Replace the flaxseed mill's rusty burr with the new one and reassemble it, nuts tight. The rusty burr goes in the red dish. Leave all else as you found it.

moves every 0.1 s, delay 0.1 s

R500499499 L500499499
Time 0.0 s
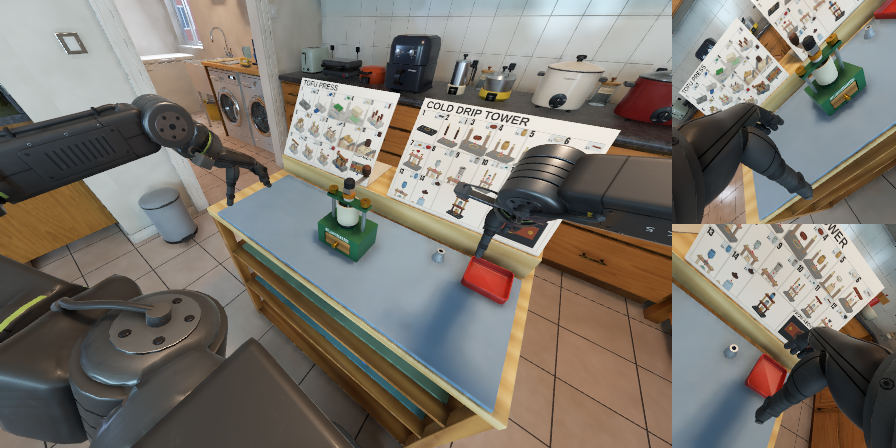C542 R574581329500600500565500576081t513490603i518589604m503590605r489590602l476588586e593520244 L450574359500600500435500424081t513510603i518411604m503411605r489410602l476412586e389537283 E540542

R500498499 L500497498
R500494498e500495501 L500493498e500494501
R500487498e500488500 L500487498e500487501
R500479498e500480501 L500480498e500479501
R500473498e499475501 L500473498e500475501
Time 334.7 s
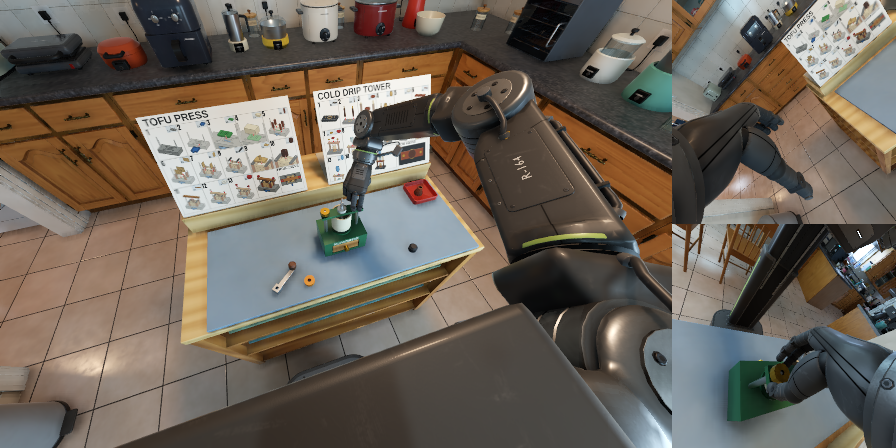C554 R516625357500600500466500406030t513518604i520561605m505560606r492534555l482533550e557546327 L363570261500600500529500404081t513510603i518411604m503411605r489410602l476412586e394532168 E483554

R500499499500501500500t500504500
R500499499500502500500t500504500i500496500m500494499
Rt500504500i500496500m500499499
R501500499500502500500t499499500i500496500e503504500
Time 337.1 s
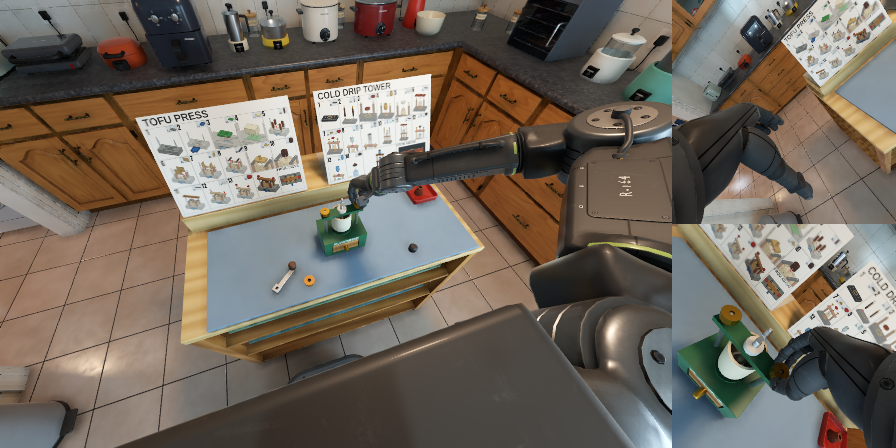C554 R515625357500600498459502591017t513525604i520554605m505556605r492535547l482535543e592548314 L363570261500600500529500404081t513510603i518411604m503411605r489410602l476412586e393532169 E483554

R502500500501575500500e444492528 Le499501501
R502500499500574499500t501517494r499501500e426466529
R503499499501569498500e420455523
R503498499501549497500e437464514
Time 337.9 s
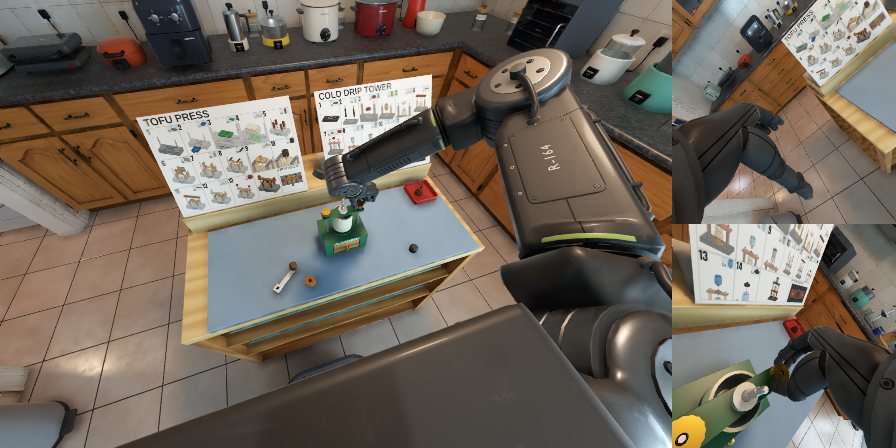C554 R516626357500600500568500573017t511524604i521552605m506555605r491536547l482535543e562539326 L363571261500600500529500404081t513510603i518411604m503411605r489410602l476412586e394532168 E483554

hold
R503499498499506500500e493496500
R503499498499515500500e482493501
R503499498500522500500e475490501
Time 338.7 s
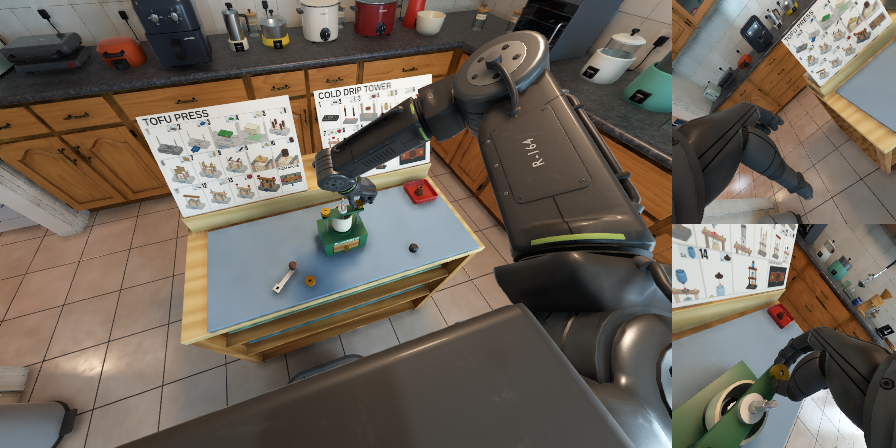C554 R516625357500600501586500551017t510524604i520552604m506555605r491536547l482535543e553535326 L363570261500600500529500404081t513510603i518411604m503411605r489410602l476412586e394532168 E483554

hold
hold
hold
R503499497499510500500e491499500
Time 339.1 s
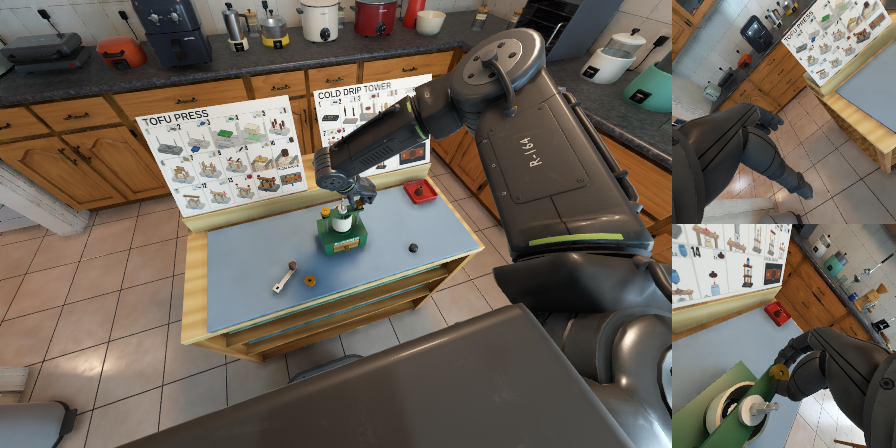C554 R516625357500600501587500549017t511524604i520552604m506555605r491536547l482535543e552535326 L363570261500600500529500404081t513510603i518411604m503411605r489410602l476412586e394532168 E483554

R503499497499518500500t509520493i498494498e483498500
R502499497499525500500e478496499
R502499497500526500500e478497499
R502499497500519500500t509520493m498487494
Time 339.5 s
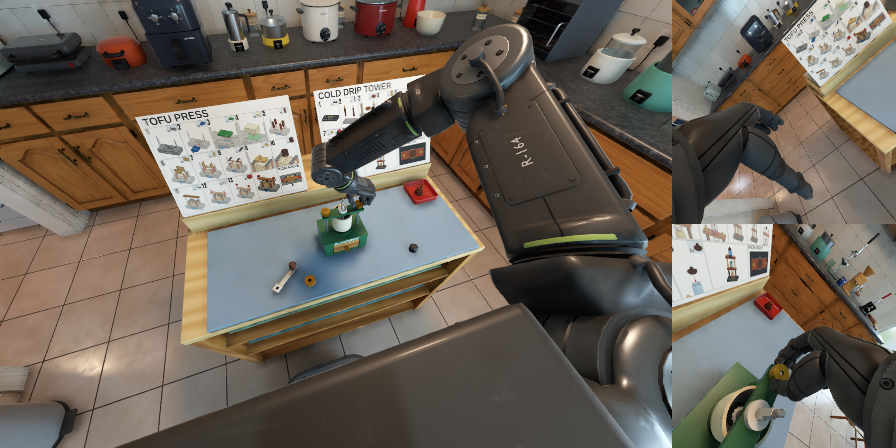C554 R516625357500600500595500532017t511524604i520552604m506555605r491536547l482535543e548534326 L363570261500600500529500404081t513510603i518411604m503411605r489410602l476412586e394532168 E483554

hold
hold
R502499497499502500500
Rt509520493i498493498m500489495
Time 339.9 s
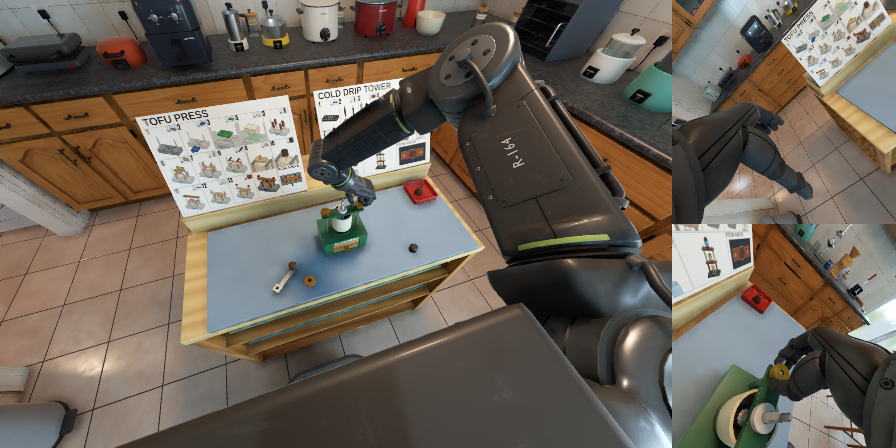C554 R516625357500600501598500520017t511524604i520552605m504554605r491536547l482535543e544533325 L363570261500600500529500404081t513510603i518411604m503411605r489410602l476412586e394532168 E483554

hold
hold
R503499498500500500500t505510498i499496499m500494498e497497499
R504498498500497500500t499500500i500500499m500499500e496496499
R504497498499491500500t500499500i500501500m500501500e498492498
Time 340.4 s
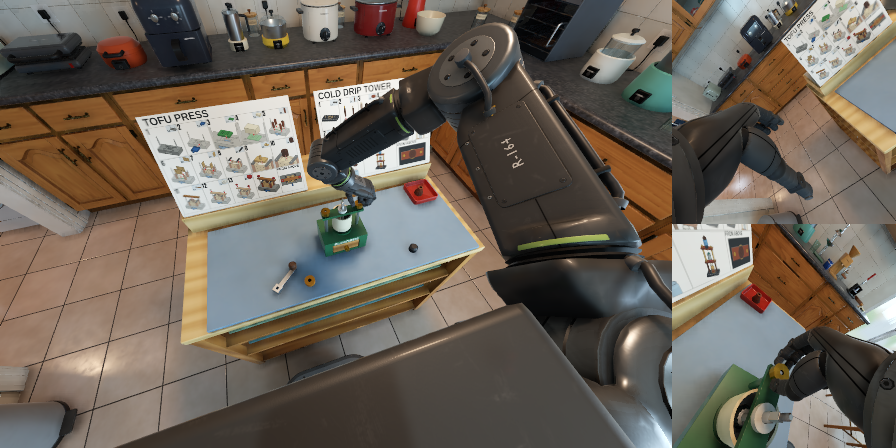C554 R516625357500600500598500519017t511524604i521552605m504555605r491536547l482535543e544533325 L363570261500600500529500404081t513510603i518411604m503411605r489410602l476412586e394532168 E483554

R503496498499481500500t500499500i500502500m500502500
R502495499499463500500t501499499i500502500m500503500
R502496499500446500500t500499499i500503500m500504500
R502497499500434500500t500498499i500503500e540489496
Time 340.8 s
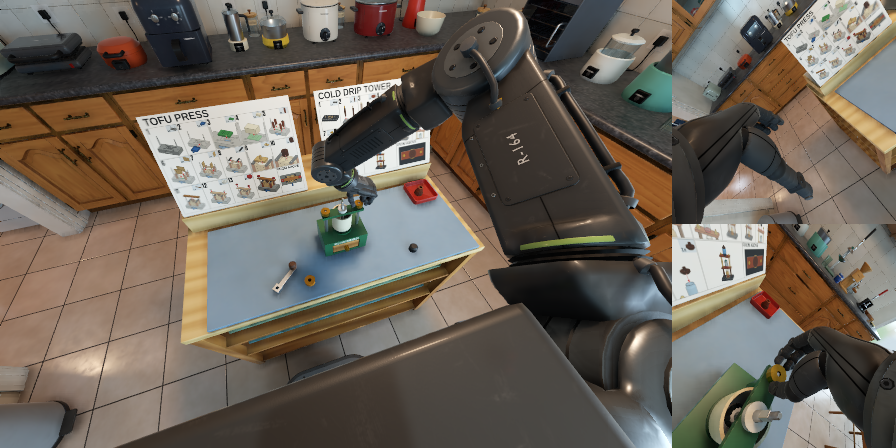C554 R517624358500600500593500538023t511520604i521554605m504556605r491536547l482535543e545530325 L363570261500600500529500404081t513510603i518411604m503411605r489410602l476412586e394532168 E483554

R501499497500429500500e564509497
R500500497500427501500e585530494
R500500498500427501500i499502500r500498502l500500501e595543486
R502499500501427501500t501500500i499502500m501501500r501497503l500498504e593548476
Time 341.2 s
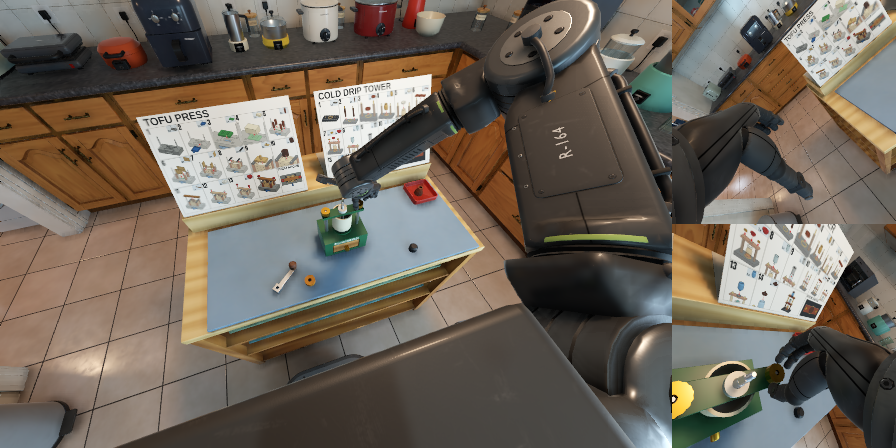C554 R516624357500600499539501592028t511518603i521557605m504559605r491536547l482535543e563530324 L363570261500600500529500404081t513510603i518411604m503411605r489410602l476412586e394532169 E483554

R503499500501427501500t501500501r500499505e580547470
R504501500501430501500r500500504l500499502e561538471
R504503501501433502500i500501501l501499502e535520480
R503503502502450503500r500500502l501499502e515505490
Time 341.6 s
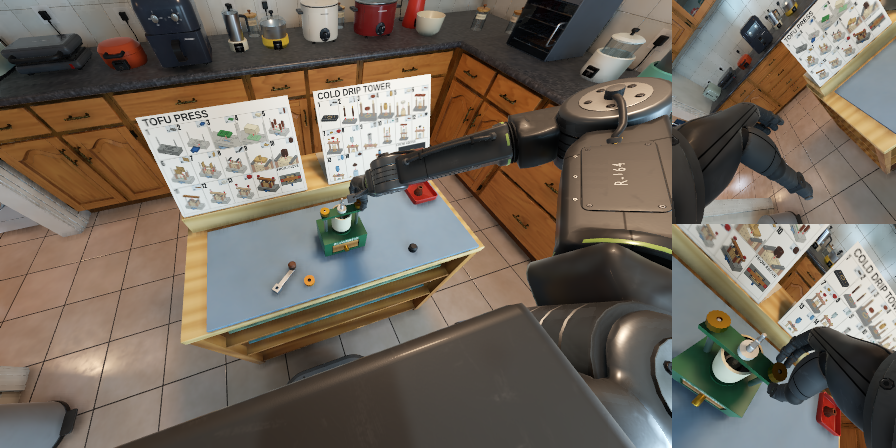C554 R516624357502600498457503590029t512518604i520559605m505560605r491534552l481533546e589545316 L362570261500600500529500404081t513510603i518411604m503411605r489410602l476412586e393532169 E483554

R501501503502471503500r500500502
hold
Rr500500502l500500501
hold
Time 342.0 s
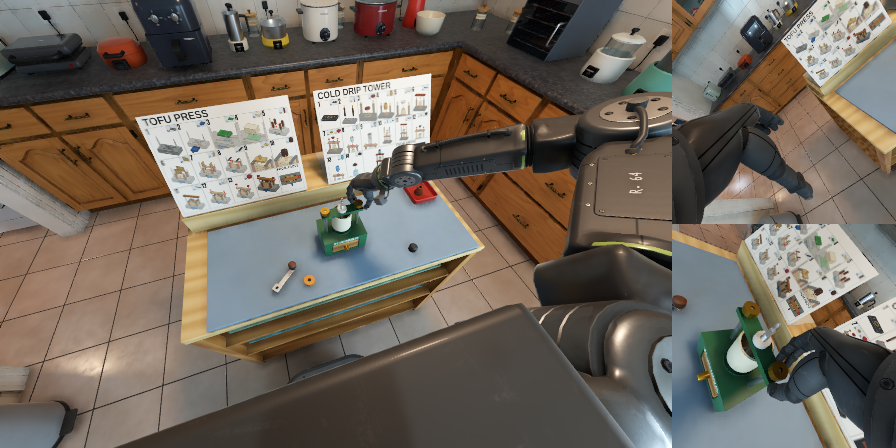C554 R516625357500600500423500563030t512518604i520560606m505560605r491534554l482532548e593545313 L362570261500600500529500404081t513510603i518411604m503411605r489410602l476412586e393532169 E483554

hold
R500499498t500504500i500494499m500497500l500501501
R498499498500501500500t500505500m500496500e501506500
Rt500505500i500494500e504509498
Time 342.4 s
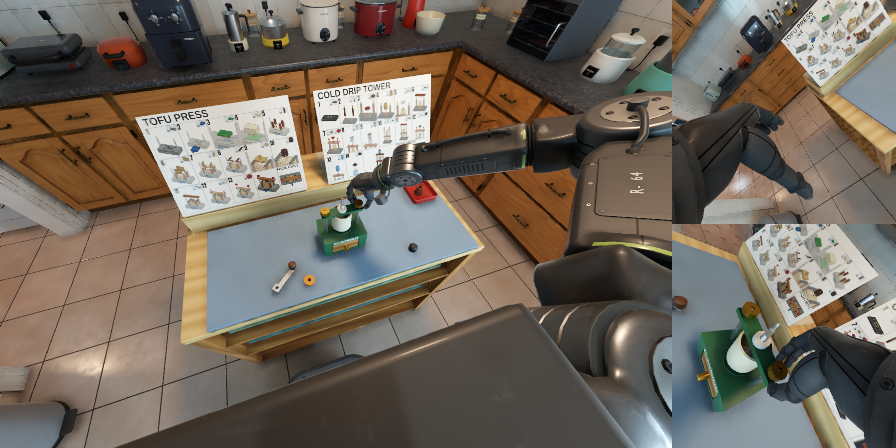C554 R516625358500600500423500563028t512519604i520559606m505560605r491534555l482532549e593545313 L362570261500600500529500404081t513510603i518411604m503411605r489410602l476412586e393532169 E483554

R500499499500502500500t500504500i500501500m500496500
R501500499t500499500i500502500m500496500
R501500499500503500500m500496501
R501500499500507500500t501504499i499496499m500499499
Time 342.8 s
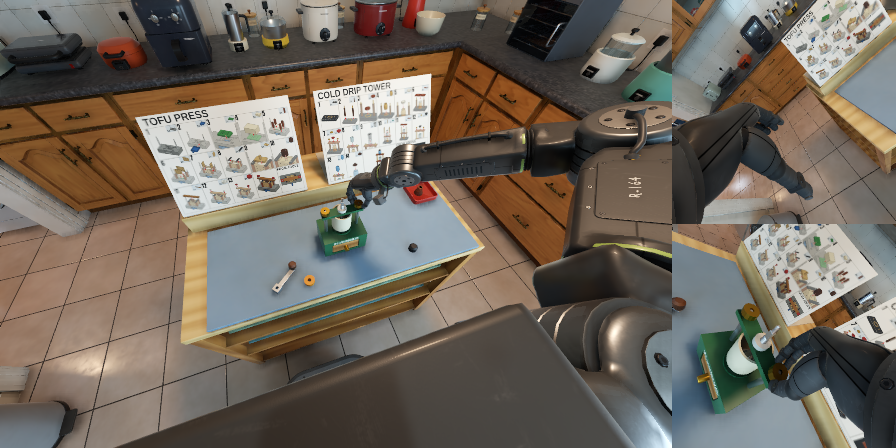C554 R516625357500600500424500565022t512522605i520557605m505556605r491534555l482533550e594548313 L362570261500600500529500404081t513510603i518411604m503411605r489410602l476412586e393532169 E483554

R501500498500513500500t501510498i499493499m500497498r500500498l501500499
R501499498500521500500t501512498i499493499m500496498l501500498
R501499499500527500500r500500497
R501499499501531501500t503512497i499493498m500494498l501500498
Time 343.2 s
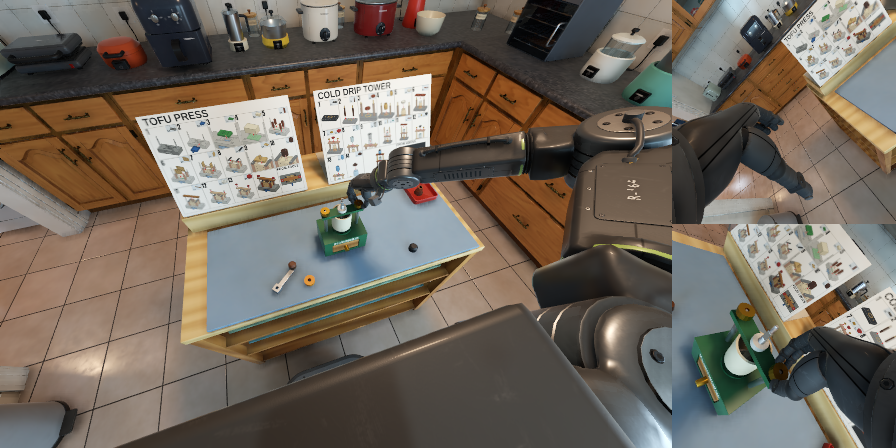C554 R516625357500600499432501574019t511523604i520555605m505556605r491534554l482533549e594549313 L362570261500600500529500404081t513510603i518411604m503411605r489410602l476412586e393532169 E483554

R501499500501532501500t504513496i499492498m499492497r500500498l500500498
R501500500501532500500i499493498r500500498
R501500500500531500500r500500498l500500498e485505510
R502499500500522500500t505515495i498494498m500490496r500500498
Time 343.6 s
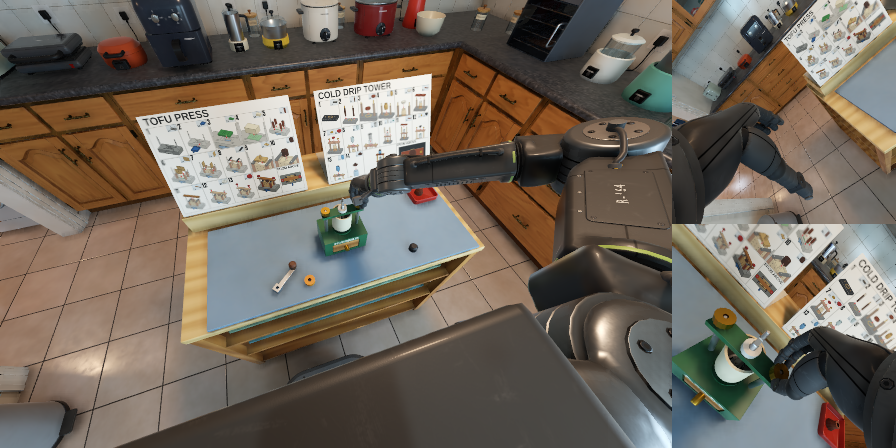C554 R516625357500600500462500593018t510525604i520553605m505556605r492534552l482533546e593553314 L363570261500600500529500404081t513510603i518411604m503411605r489410602l476412586e394532169 E483554

Rt506517495i498493498m500489496r500500498l500501498
Rt508519493i498492497m500488495r500501498
Rr500501498
Rl500501499
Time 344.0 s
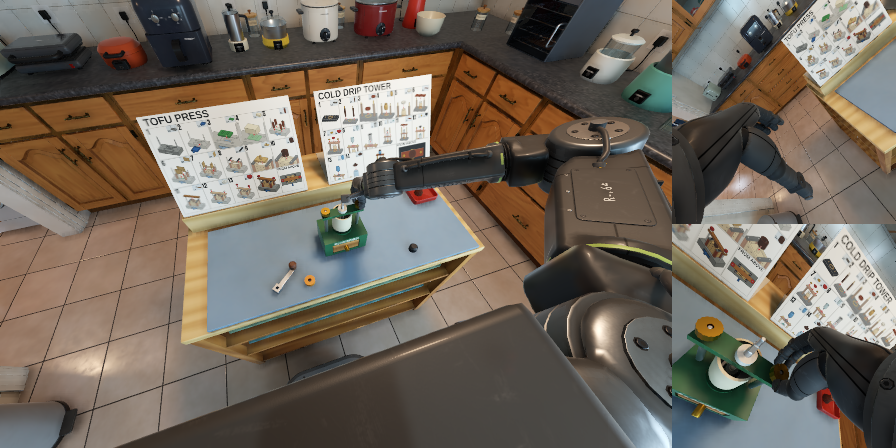C554 R516625357500600500481500598017t509525604i521553605m505556605r492534549l482534544e590554316 L363570261500600500529500404081t513510603i518411604m503411605r489410602l476412586e394532169 E483554

Rt509518494r500501499l500501499
R502499500500507500500
R502499500500519500500
R502499500500524500500
R502499500500519500500t510518493i497491497r500501499
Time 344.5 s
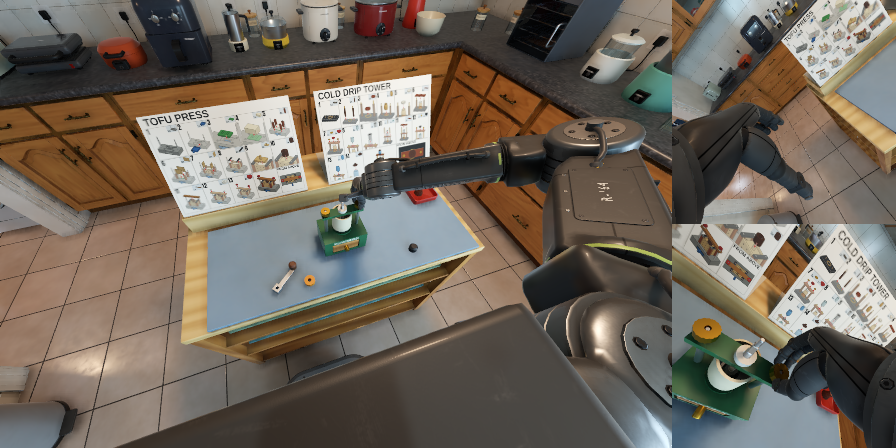C554 R516625357500600500487500599016t509525604i521553605m505556605r492535548l482535543e589554317 L363570261500600500529500404081t513510603i518411604m503411605r489410602l476412586e394532169 E483554

hold
Rt513519493
hold
hold
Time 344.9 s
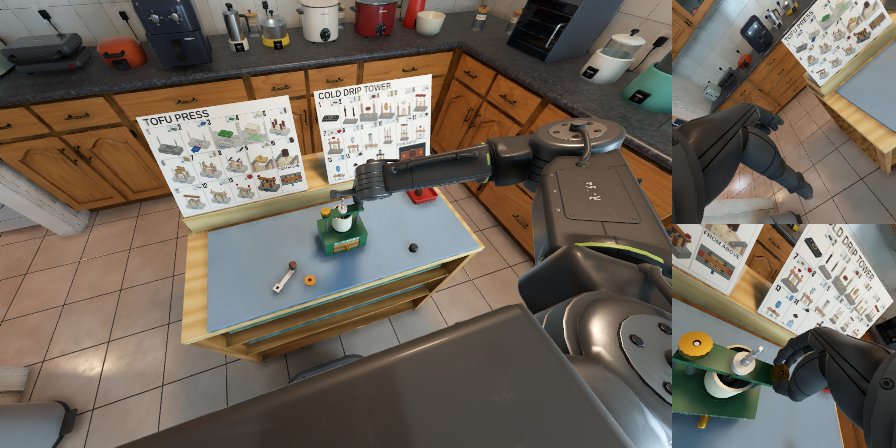C554 R516625357499600500503500600016t508525603i521552605m505556605r492536547l482535543e586556318 L363570261500600500529500404081t513510603i518411604m503411605r489410602l476412586e394532169 E483554

Rt511515496i498494498m499491497
Rt504505499i499498499m500497499
Rt500499500i500501500m500501500
Rt500499500i500502500
Rt500498500i500502500m500502500
Rt500498500i500501500m500503500
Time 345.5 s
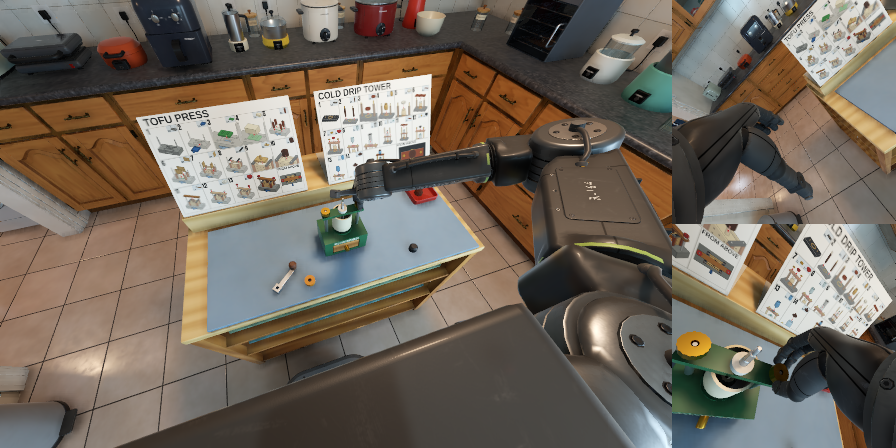C554 R516625357500600500504500600020t508523604i522554605m505557605r492536547l482535543e586556318 L363570261500600500529500404081t513510603i518411604m503411605r489410602l476412586e394532169 E483554

Rt501494500i499506500m500506500r500499501l500500501
Rt503495500i499507500m500503500r500498503l500499503
Ri498506500r500499505
Rt503499501r500499503l501498504
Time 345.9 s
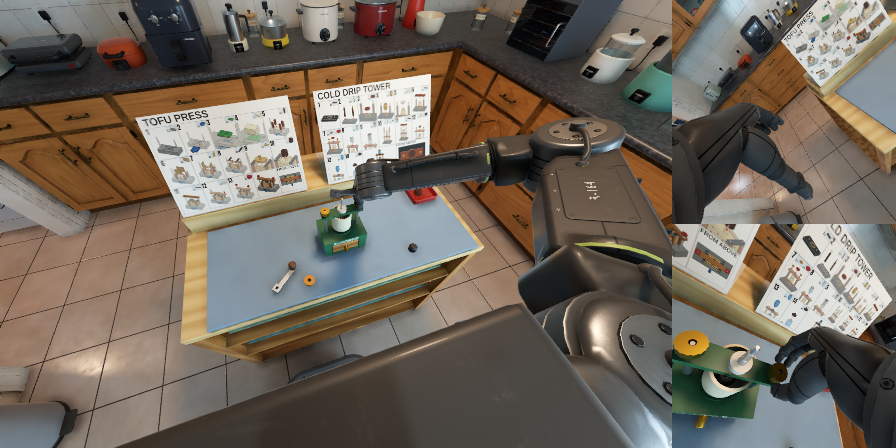C554 R516625357500600500504500600029t509518604i522559605m505562605r492535548l482535544e585556318 L362570261500600500529500404081t513510603i518411604m503411605r489410602l476412586e393532169 E483554

Rr500500502
R501499499r500500502l501499503
R501497499t501500500
R501487499r500500502
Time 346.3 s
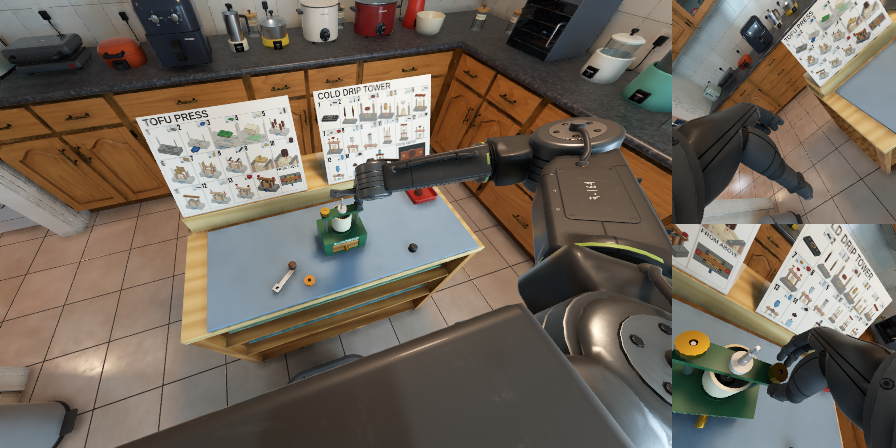C554 R516625357500600500504500600032t512517605i520562605m505562605r492534553l482533548e585556318 L362570261500600500529500404081t513510603i518411604m503411605r489410602l476412586e393532169 E483554

R501475499r500500502l500500501e503486499
R501464499e502474499 Le500500500
R499458497e501463499
R490459487500498500500r500500501e490458502
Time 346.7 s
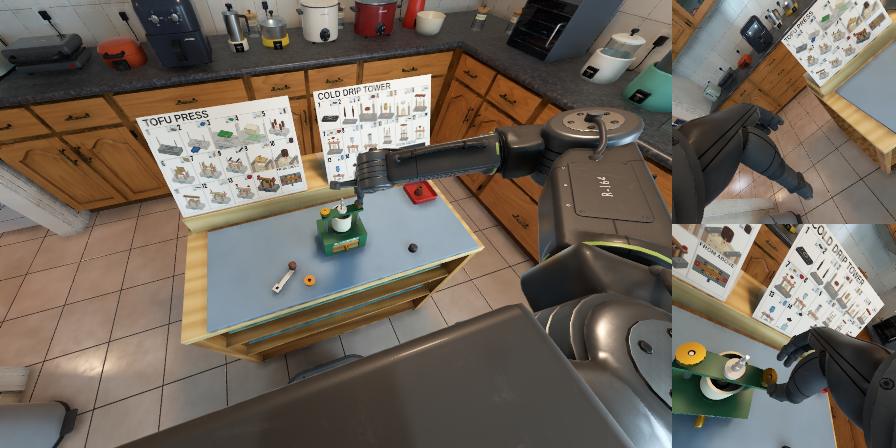C554 R516617357500600500504500600032t512517604i520562605m505562605r492534555l482533550e586552318 L363570261500600500529500404081t513510603i518411604m503411605r489410602l476412586e393532169 E483554

R479464474500496500500e481453504
R466476459500495499500e466453509
R456488448500494499500e448453512
R451497441499493499500e435457512
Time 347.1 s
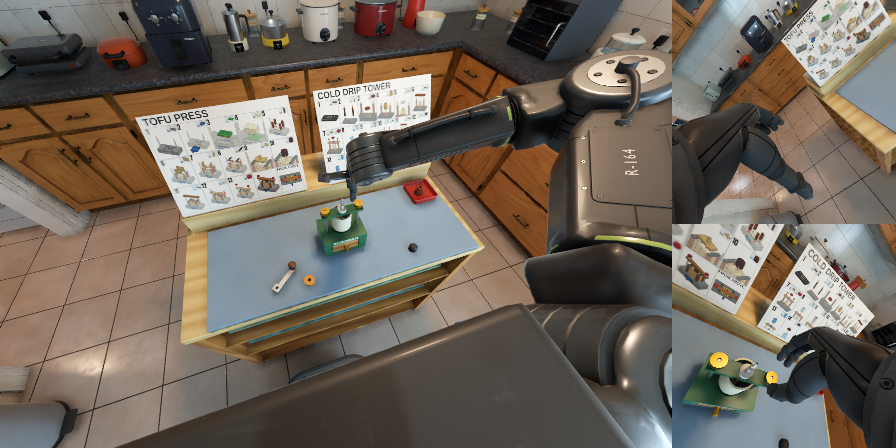C554 R508606348499600501500499600032t512517604i520562605m505562605r492534555l482533550e581537319 L362570261500600500529500404081t513510603i518411604m503411605r489410602l476412586e393532169 E483554

R450503439499492500500e426461508
R451512440499491500500e419470504
R454522443500490500500e414480500
R461538450500490500500e421504502
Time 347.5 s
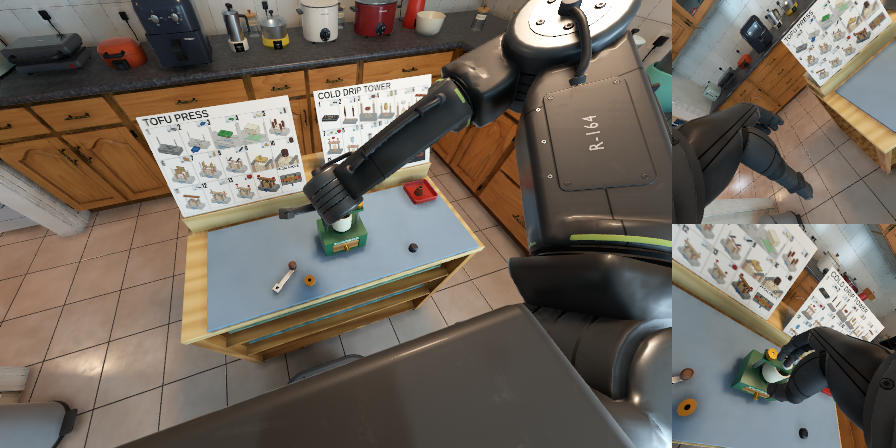C554 R491608329500600500491500600032t512517604i520562605m505562605r492534555l482533550e559524322 L363570261500600500529500404081t513510603i518411604m503411605r489410602l476412586e394532169 E483554

R469552460499490500500e437533506
R479566472499491501500e453554509
R488573484499491501500e470563510
R495576492500491501500e491578510
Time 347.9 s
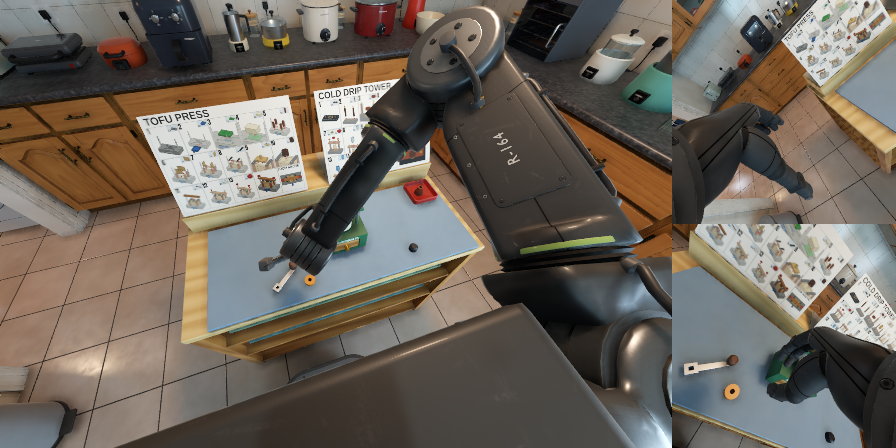C554 R481625317501600500480500598032t512517604i520562605m505562605r492534555l482533550e536530324 L363570261500600500529500404081t513510603i518411604m503411605r489410602l476412586e394532169 E483554

R499575496500492501500e510588507
R502566498500494501500e519580503
R503552499500495501500e518563498
R503532500e513539497
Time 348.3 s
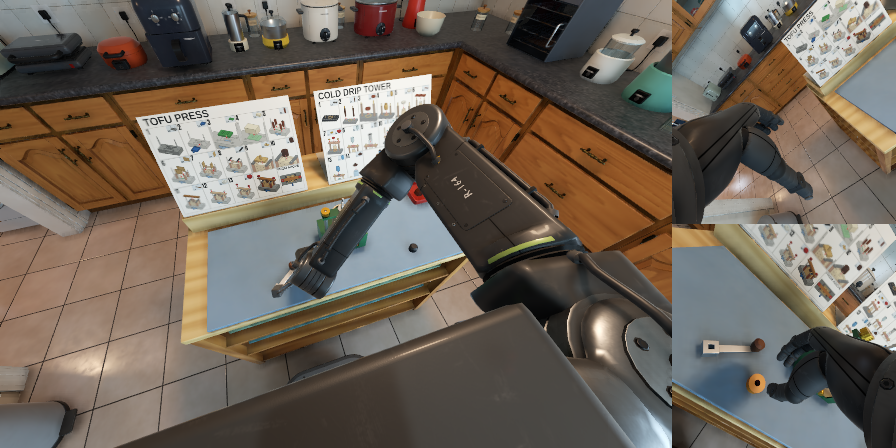C554 R479649315500600499471501596032t512517604i520562605m505562605r492534555l482533550e534556326 L363570261500600500529500404081t513510603i518411604m503411605r489410602l476412586e394532169 E483554

hold
R502505500
hold
R502500500
